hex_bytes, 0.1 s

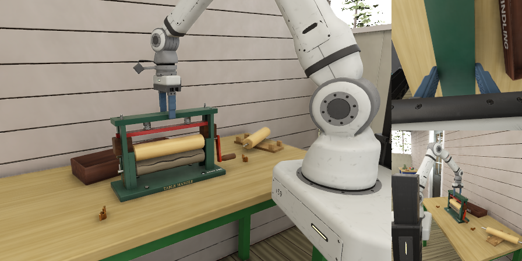R -94 155 861, -1 100 0, -50 0 87, 57. Base. Camera 390, -1 24 97, 100 2 0

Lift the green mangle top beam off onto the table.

8028017B6800800800929800800800
